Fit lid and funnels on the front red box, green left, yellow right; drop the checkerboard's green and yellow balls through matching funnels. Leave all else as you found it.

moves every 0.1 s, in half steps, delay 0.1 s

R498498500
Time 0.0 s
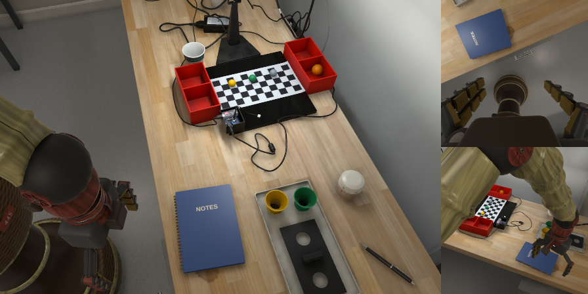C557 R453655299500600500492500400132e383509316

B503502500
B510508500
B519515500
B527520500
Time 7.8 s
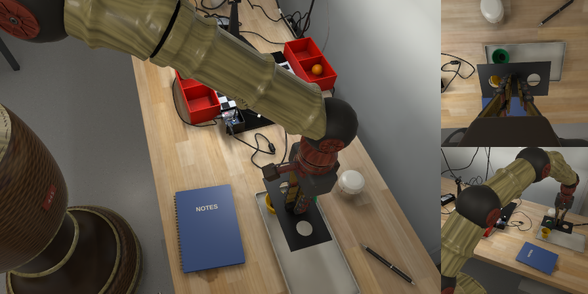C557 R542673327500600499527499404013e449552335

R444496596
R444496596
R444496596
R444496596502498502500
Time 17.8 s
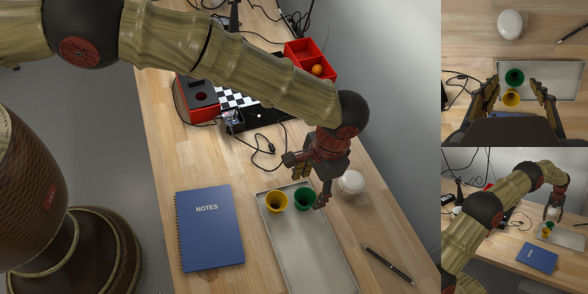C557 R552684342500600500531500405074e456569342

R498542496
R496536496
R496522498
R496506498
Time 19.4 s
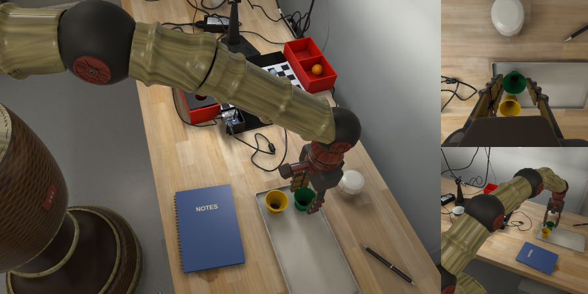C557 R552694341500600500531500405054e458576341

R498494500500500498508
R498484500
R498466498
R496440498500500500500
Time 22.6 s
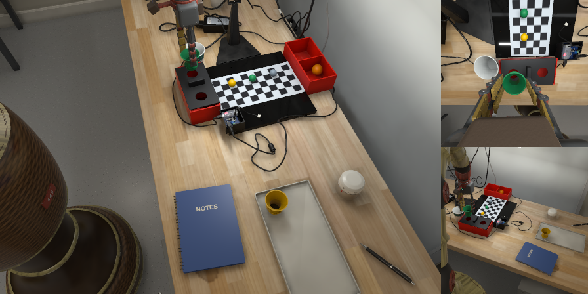C557 R476671446500600500531500405054e415532395

hold
hold
hold
hold
hold
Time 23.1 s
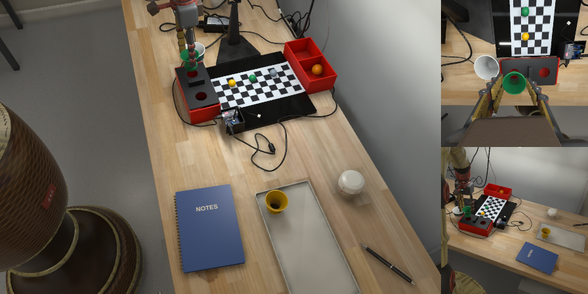C557 R476672446500600500531500405054e415533396

hold
hold
hold
R500496498
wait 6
R498504498
R498512498
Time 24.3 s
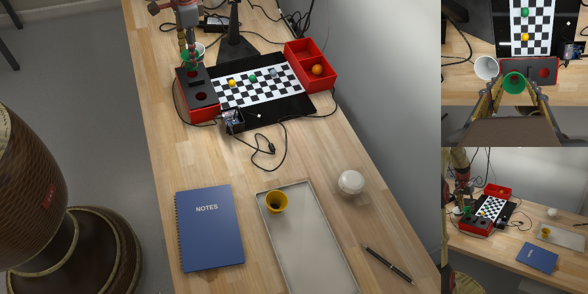C557 R476672446500600500531500405054e415533396

R496520498
R498522498
R498522498
R498520498
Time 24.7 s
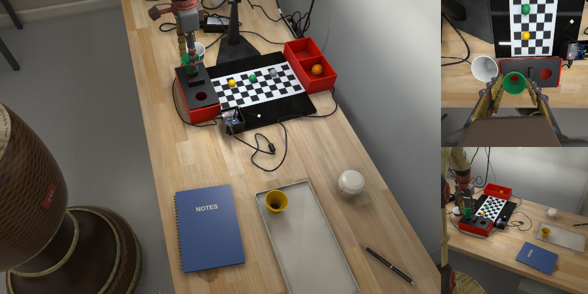C557 R476676446500600500531500405054e416535397

R498516498
R498512498
R498506498
hold
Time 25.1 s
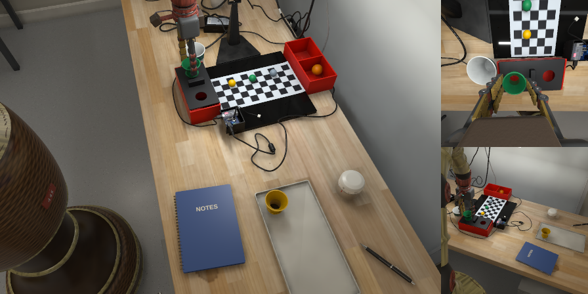C557 R476681446500600500531500405054e418538398

hold
R498498498500500500511
hold
hold
hold
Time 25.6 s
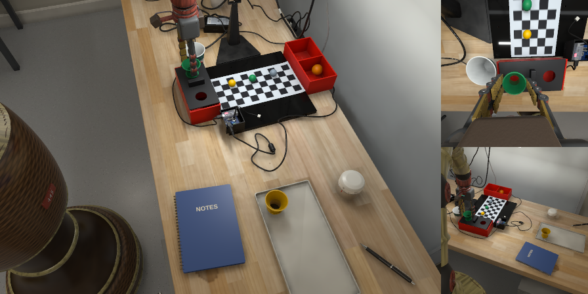C557 R476682446500600500531500405055e418538398

hold
hold
R496490498
R498480498
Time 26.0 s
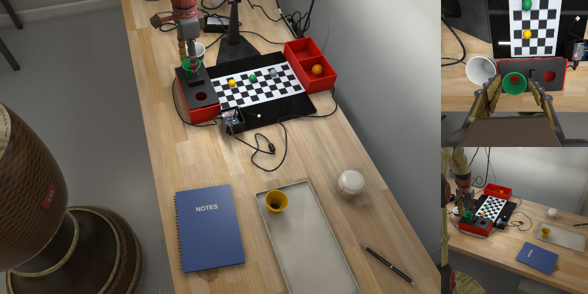C557 R476682446500600500531500405065e418538398

R498468498500500500509
R498454498
R505454484
R520464459
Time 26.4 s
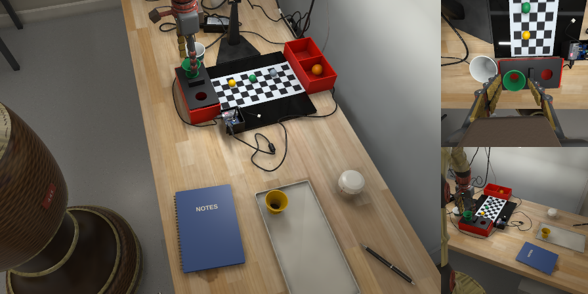C557 R476677446500600500531500405065e416535397

R535482428
R546494408
R552502398
R554502396
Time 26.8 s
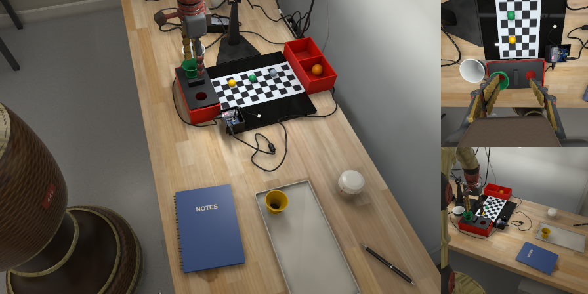C557 R482672436500600500531500405074e419532389

R552504396
R552504396
R552504396
R554502396
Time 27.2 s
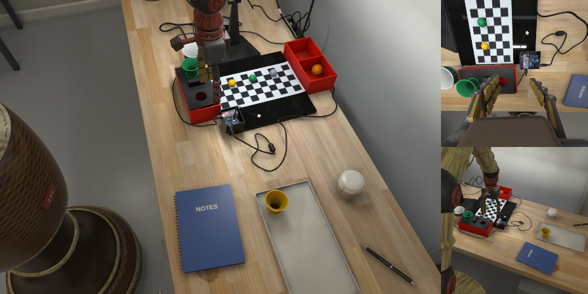C557 R495674412499600501531501405074e425532378

R554502396
R554504396
R554504396
R554504396
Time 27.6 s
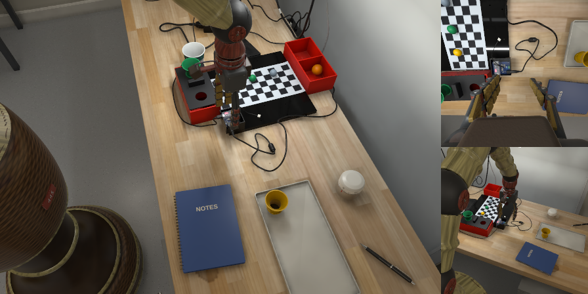C557 R506675391499600501531501405074e432535367

R554504396
R551504394
R552502396
R554502396
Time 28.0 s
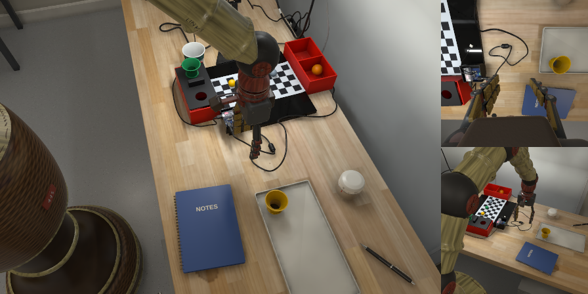C557 R518677369499600501531501405074e438539356

R552506398
R550510402
R540514416
R529520439
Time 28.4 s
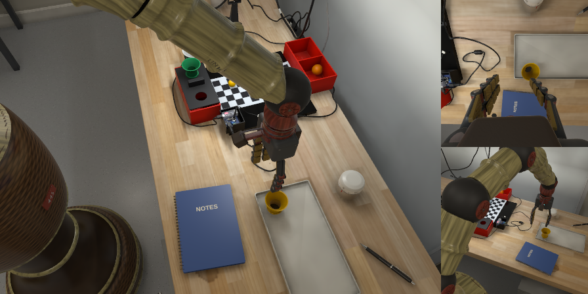C557 R529679348499600501531501405074e444546345

R516518463
R505514484
R500506496
hold
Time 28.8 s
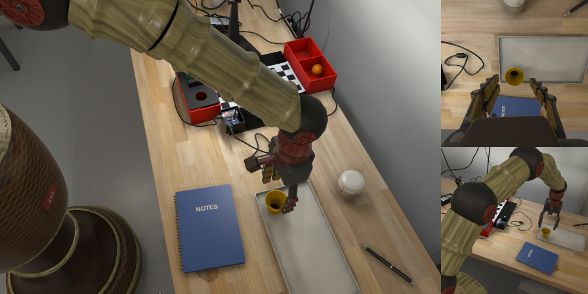C557 R534683339499600500531501405074e448552340

hold
hold
R498508498500502500500
R498520500
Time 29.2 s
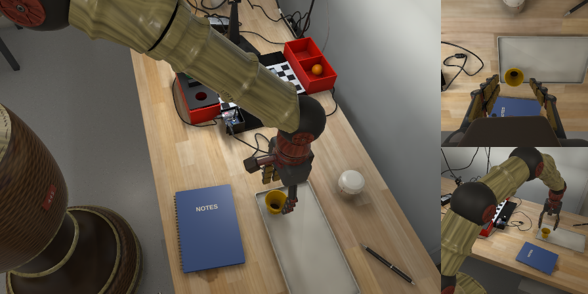C557 R534684339500600500531500405074e448552340

R498536500
R498540500
R498536500
R498522500500500498500
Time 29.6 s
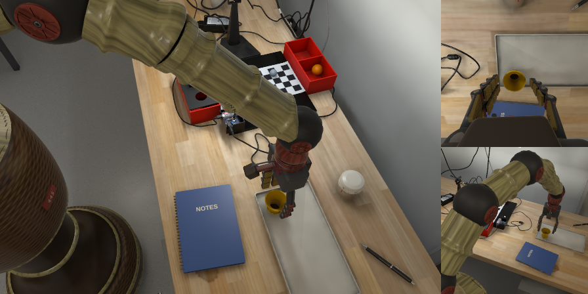C557 R534692339499600500530500405074e450557340

R498508498
hold
R498496498
R498496498500500500478
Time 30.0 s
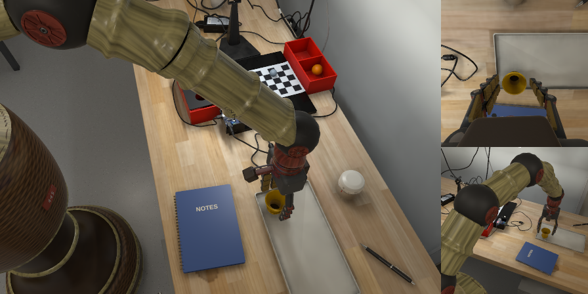C557 R534694339500600500530500405074e451559340

hold
hold
R498496500
hold
hold
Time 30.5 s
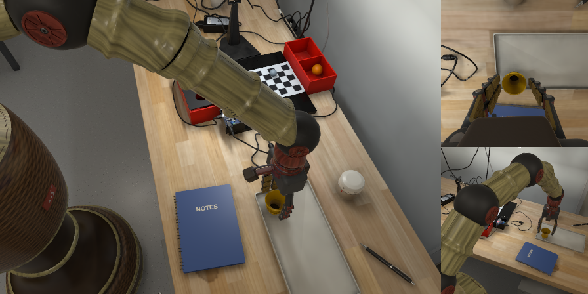C557 R534694339500600500530500405066e451559341

hold
hold
R498494498
R498482498500500500497
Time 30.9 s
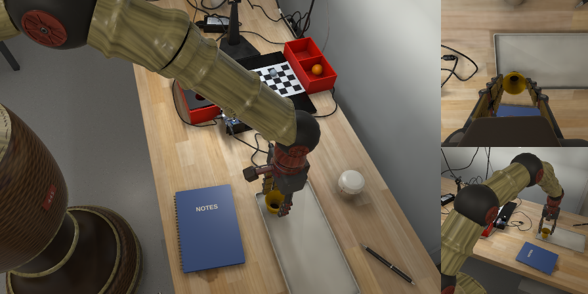C557 R534694339500600500530500405055e451559341

R498466498
R496438500
R494416504
R485402523
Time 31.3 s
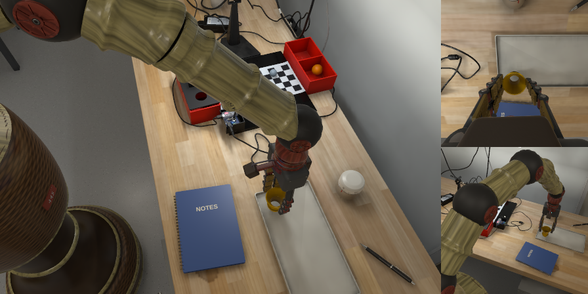C557 R534688339500600500530500405054e449555341

R470408545
R455434570
R444464589
R438486599
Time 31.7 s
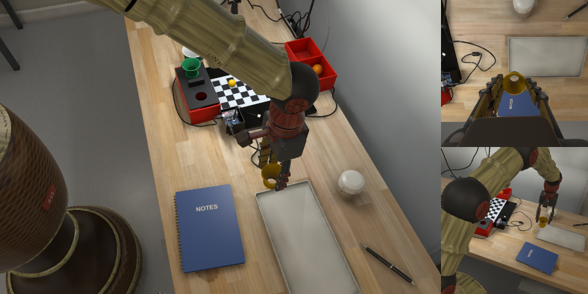C557 R529671348501600500530499405054e441541345

R438492599
R438496599
R438496599
R438498599
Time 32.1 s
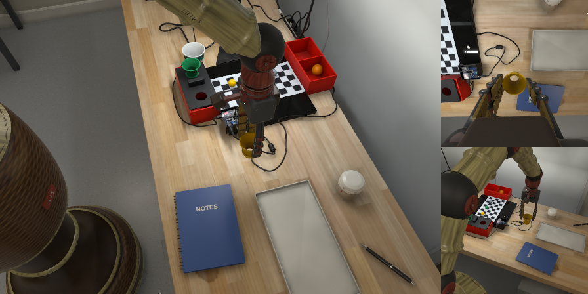C557 R516669369500600499530499405054e434534356

R438496599
R438496599
R436496599
R436496599
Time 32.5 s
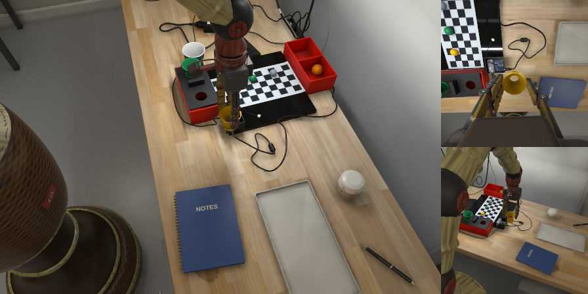C557 R505669387500600499530499405054e428530367

R440496599502500500500
R442496595
R444498589
R455502570
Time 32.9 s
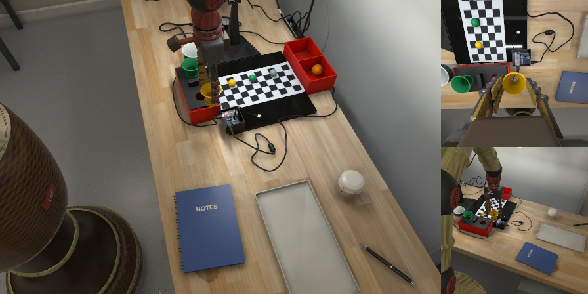C557 R491669411501600499530499405054e421528377

R468508547
R483510523
R492508508
hold
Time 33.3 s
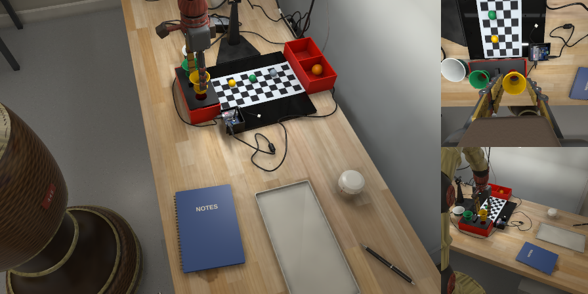C557 R485671422500600499530499405054e419529383

hold
hold
hold
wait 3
R498504498
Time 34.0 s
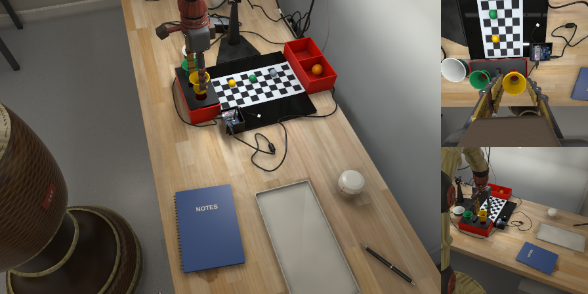C557 R484672422500600500530500405054e419529383

R498514500
R498522500
R498524500
R498522498
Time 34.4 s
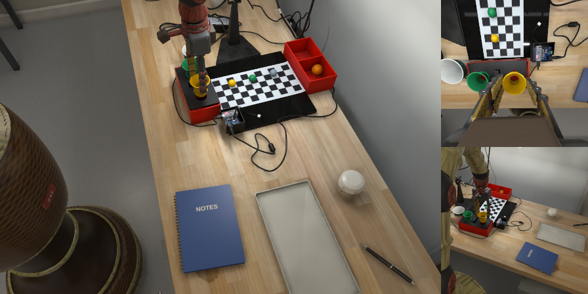C557 R485676423500600500530500405054e420531384

R496520498
R496518498
R496514498
R498506498
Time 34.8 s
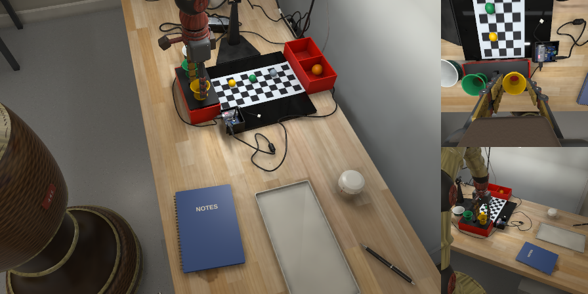C557 R484681423500600500530500405054e422534385

hold
hold
R498498498500500500511
hold
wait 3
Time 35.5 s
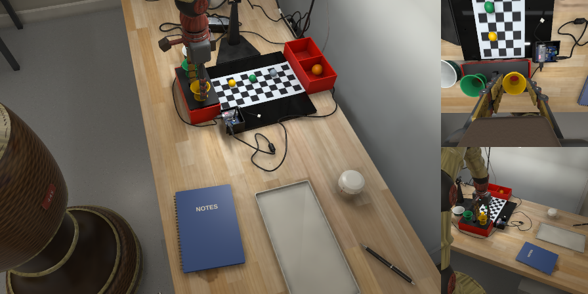C557 R484682423500600500530500405054e422535386

hold
hold
hold
R498494498
R498486498
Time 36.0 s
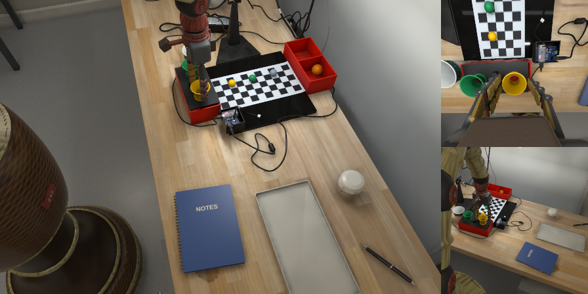C557 R484682423500600500530500405065e422535386

R498474498500500500503
R498460498
R500454500500500500479
R519464517
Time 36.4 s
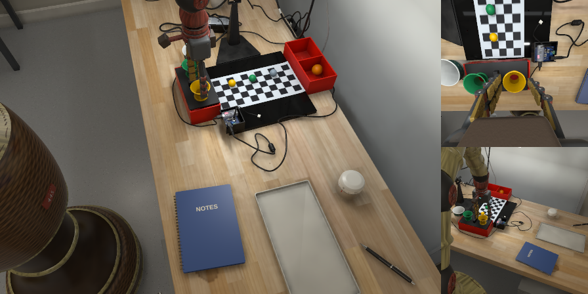C557 R484678423500600499530500405065e421533385

R538480536
R558498554
R567510563
R567526563502498498500
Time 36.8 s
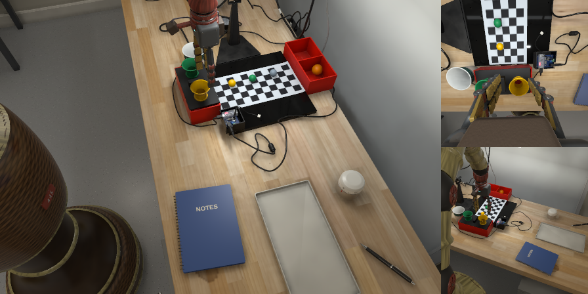C557 R492673429500600499530499405065e424536388

R560542555
R548552544
R538554534
R523544523
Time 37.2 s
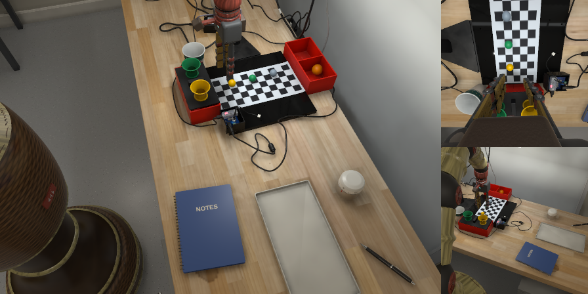C557 R505682442499600499531499405044e432551395

R511532512
R502514504
R498506498
R500500498
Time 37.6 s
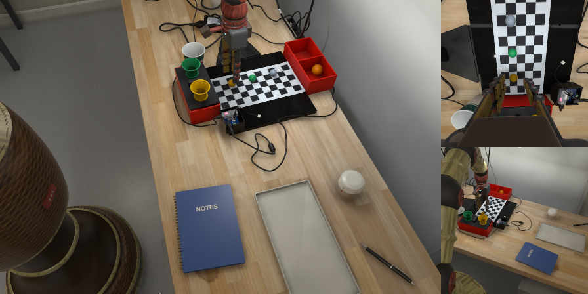C557 R508690445500600500531500405044e435560398

hold
hold
hold
R496504498
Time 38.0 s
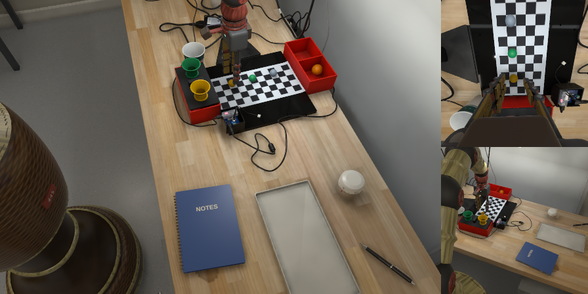C557 R509691445500600500531500405044e436560398

R496516500
R496532500500498502500
R496538500
R496534498
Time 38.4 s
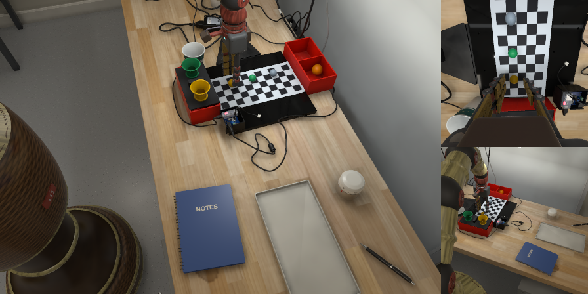C557 R508694446500600500532500405044e436563398

R496520498
R498506498
hold
R498496498
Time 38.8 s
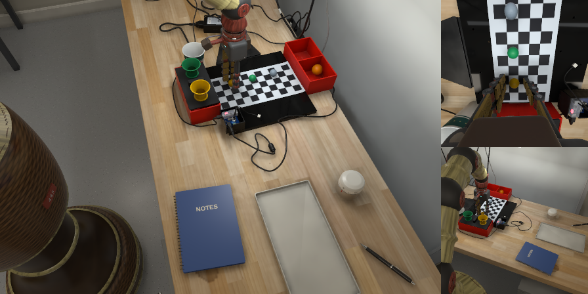C557 R508700446499600500532500405044e438567399

R498496498500500500475
hold
hold
hold
hold
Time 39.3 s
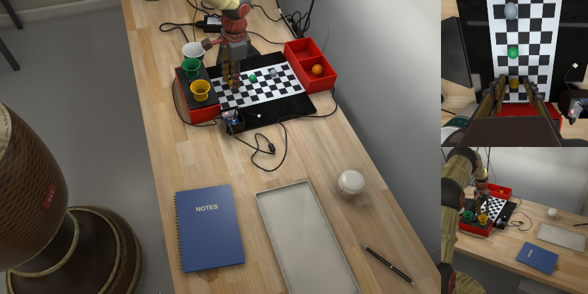C557 R508700446499600500532500405043e438567399

hold
hold
hold
hold
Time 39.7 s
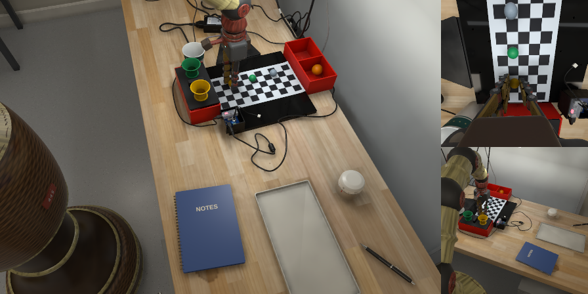C557 R508700446499600500532500405023e438567399

R498496498502500500494
R498494498
R498482498
R496468498
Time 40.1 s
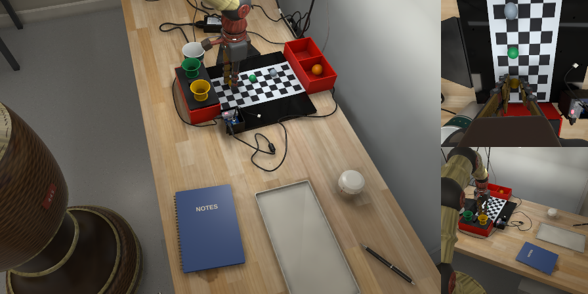C557 R508700446499600501532501405023e438567399

R494442496
R487422489
R475406475
R458406460
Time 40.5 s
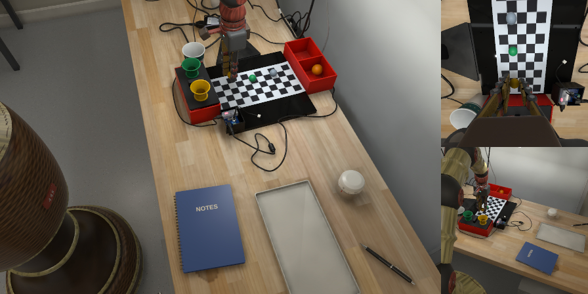C557 R507688444500600501532501405023e435559397

R442420444
R431440435
R425468429
R429488431
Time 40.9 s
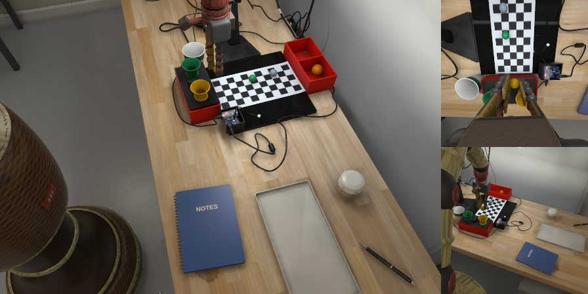C557 R495673433500600502532501405023e426539390

R444504444
R462508462
R479508481
R492506492498500500500
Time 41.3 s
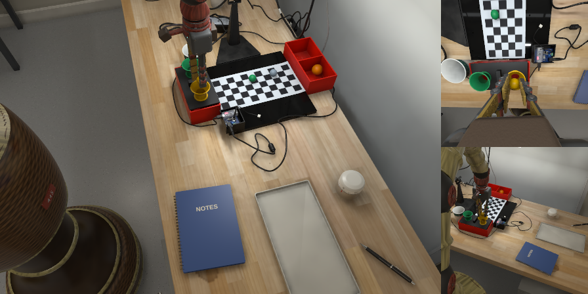C557 R485674423500600501532501405023e420531384

R496502496
hold
hold
R496494498500500500512
